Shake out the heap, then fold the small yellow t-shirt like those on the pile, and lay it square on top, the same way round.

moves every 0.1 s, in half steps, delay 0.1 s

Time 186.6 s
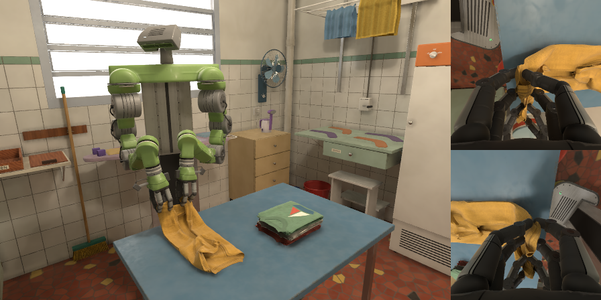C515 R436627499517599498440512579000t518505643i518520646m482509647r482492648e388594561 L455627514494598480560488421000t518500641i518485646m482492648r482507648e482599592

R518470479 L520470480
R522464475 L522466475
R524462471 L524464471
R526464470 L527464468
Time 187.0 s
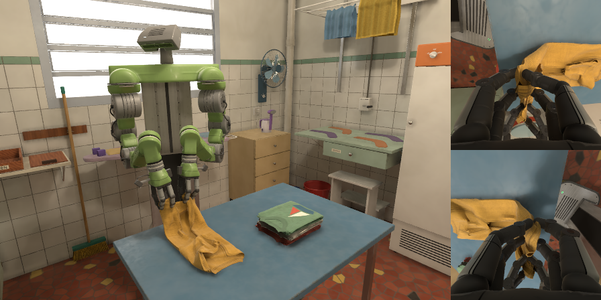C515 R440620494517599498440512579000t518505643i518520646m482509647r482492648e392589555 L459620509493598480560488421000t518500641i518485646m482492648r482507648e481595587

R530466467 L530464467
R531468464 L531466464
R534470458500500500500 L533472460
R535474454 L537476455500500500500
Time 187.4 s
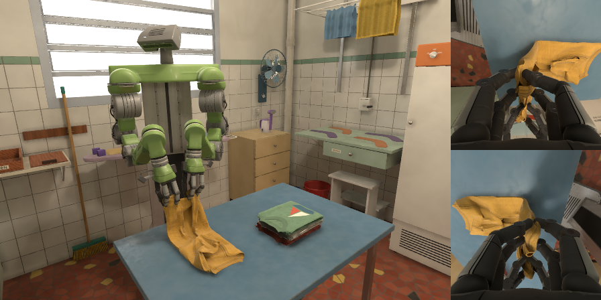C515 R447614486517599498440512579000t518505643i518520646m482509647r482492648e398584546 L466614501493598480560488421000t518500641i518485646m482492648r482507648e480591579

R538480453500500500500 L538480453
R541484452500500500500 L541484452500500500500
R541490451500500500500e536474448 L541488451500500500500
R542496449500500500500 L544496450
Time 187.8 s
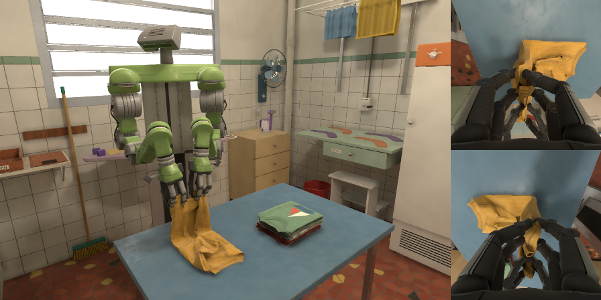C515 R455611476516599500439510579000t518505643i518520646m482509647r482492647e406579535 L474611490493598481560489421000t518500641i518485646m482492648r482507648e481587569

R542504449500500500500 L542504449499500502500
R544512450500500500500 L542514449501500503500
R542520449500500500500 L541520451
R541526451500500500500 L541524452502500501500
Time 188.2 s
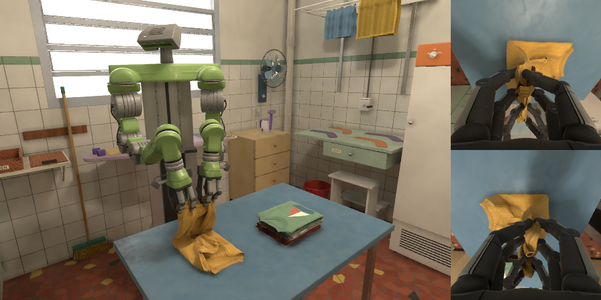C515 R464613465515599501439508579000t518505643i518520646m482509647r482492647e414576524 L483613479491598483560491421000t518500641i518485646m482492648r482507648e484587559

R537530455499500502500 L540530454
R536534459499502502500 L536532457502498501500
R532538462502502501500 L532536462
R529538465502500501500 L531538465501500503500
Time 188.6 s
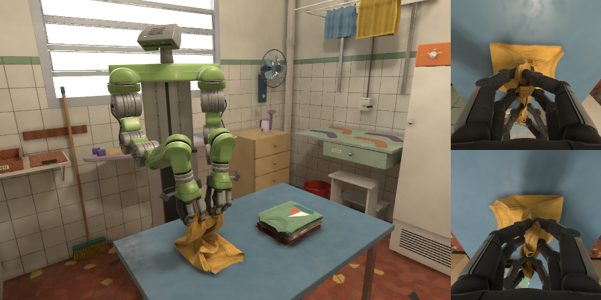C515 R473621454513599503439505579000t518505643i518521646m482509647r482492647e421575515 L492621469490598485561494421000t518500641i518485646m482492648r482507648e487587551

R525538467502500501500 L526538470501500503500
R521540472501500503500 L523538473501500503500
R518538475501500503500 L519536478502500501500
R515536480502500501500 L515534480504500502500
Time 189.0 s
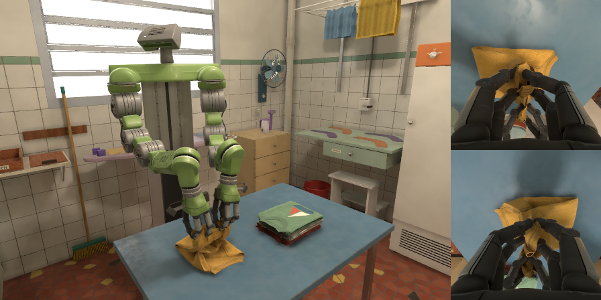C515 R477628449511599506439502579000t518505643i518521646m482509647r482492647e426572509 L496628464488598487561497421000t518500641i518485646m482492648r482507648e490588545

R514532484502500501500t500522484 L514530484
R510528487501500503500 L510528487501500503500
R509524489501500503500 L507524490503500503500
R506522492502500501500e513488480 L508520492
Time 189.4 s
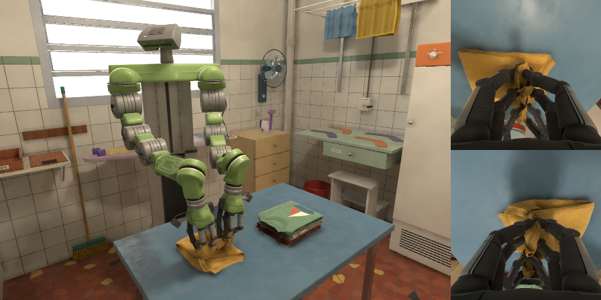C515 R480635445509599508439499579000t518505643i518521646m482509647r482492647e429569504 L499635460486598490561501421000t518500641i518485646m482492648r482507648e492588542

R505518493502500501500e513490480 L507518494502500501500e506480487
R502516496504500502500 L503516497504500502500
R503508499 L501508498
R499510502501502503500 L500510500
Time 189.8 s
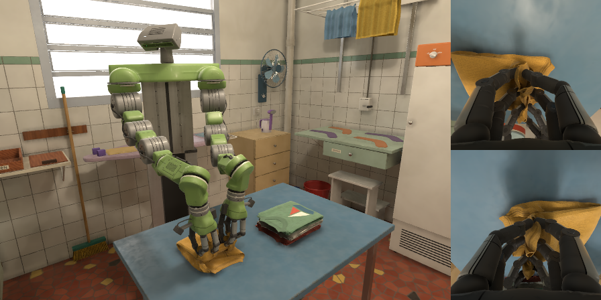C515 R481639444508599510439497579000t518505643i518521646m482509647r482492647e431567501 L500638459485598492561503420000t518500641i518485646m482492649r482507648e493585540

L500502500499500502500
R497498503500500500500
hold
hold
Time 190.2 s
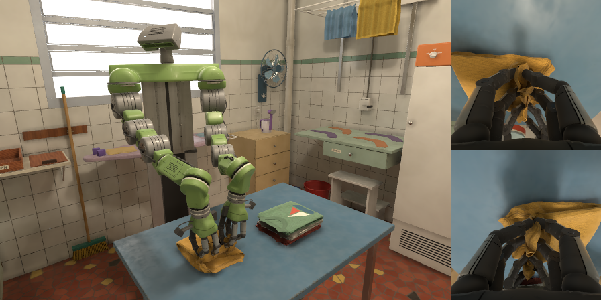C515 R481639444508599510439496579000t518505643i518521646m482509647r482492647e432566500 L500639459484598492561503420000t518500641i518485646m482492649r482507648e493585540

hold
R498498504
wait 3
Rt500518487i500460478m500460472r500539472 Lt500488492i500537477m500542469r500458469
R496500505498500499500t500498497i500477490m500481488r500518488 L497500503t500503500i500519490m500520486r500480487
Rt500476503i500499499m500509498r500491498 L497500503499500497500t500521505i500496499m500491497r500509497
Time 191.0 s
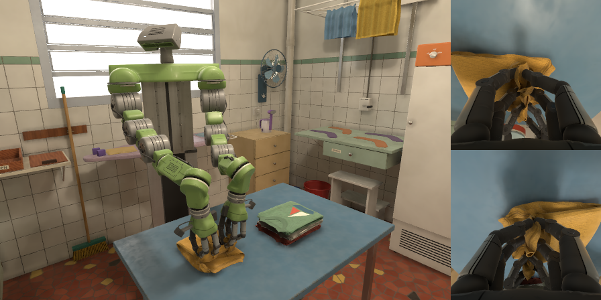C515 R481639444508599510439497579000t518505643i518520646m482509647r482492647e432566500 L500639459484598492561503420000t518500640i518486646m482492649r482507648e493585540

R496500505497500497500t500473503i500508500m500519499r500480499 Lt500527506i500486500m500480498r500521498
R498498505497500497500t500468503i500514501m500522500r500478500 L499500502t500526505i500480502m500477499r500524500
R496502505497500497500t500483501i500512502m500517501r500483501 L499500502498500499500t500513502i500486502m500483501r500518501
R498500504496500498500t500493500i500505500m500506500r500494500 L499500502496500498500t500503501i500495501m500494501r500507501
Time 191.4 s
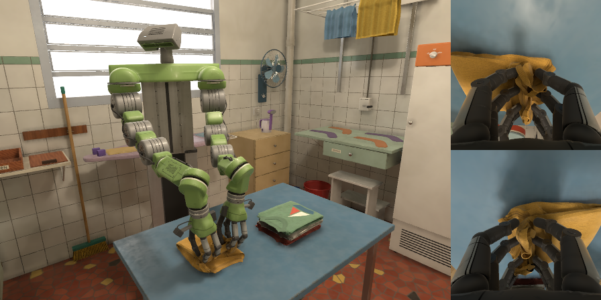C515 R481639444509599508439499579036t518474646i518525646m482526646r482474646e430569502 L500639459485598491561502420038t518528647i518474646m482474646r482525646e493586540

R497500503496500498500t500501500i500501500 Lt500498500r500500501
R498500504r500501500 L497500503t500496499i500505499m500505499r500494499
Lt500491498i500512497m500512497r500487497
R498498504498500499500 Lt500491498i500513497m500513497r500487497
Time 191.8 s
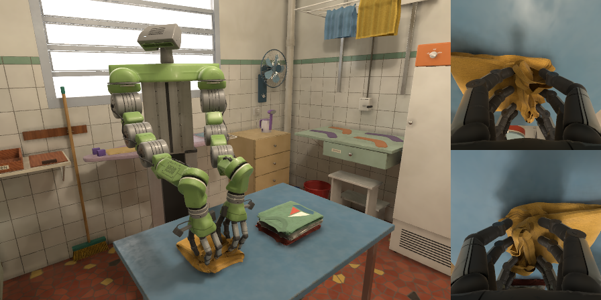C515 R481640444510599507439501579041t518471646i518528646m482529646r482471646e430571503 L499640459486598490561501420037t518527646i518474646m482473646r482526646e493587541

L499500502t500495499i500508499m500507499r500493499
Lt500498500
Li500500501
Li500498501m500499501r500501501
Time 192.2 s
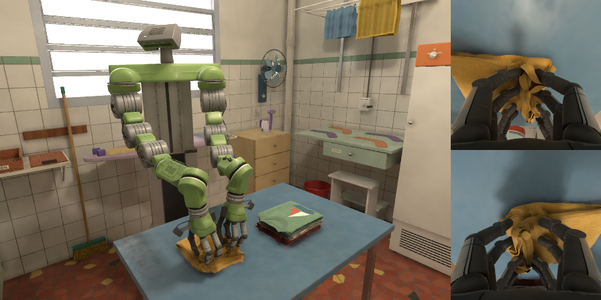C515 R481640444510599506439502579041t518472646i518528646m482529646r482471646e429572504 L499640459486598490561501420022t518520645i518482645m482482645r482518645e493587541

Lt500500501i500498501m500498501r500502501
R496498505
R494498504 Lm500499501
Li500499501r500501501
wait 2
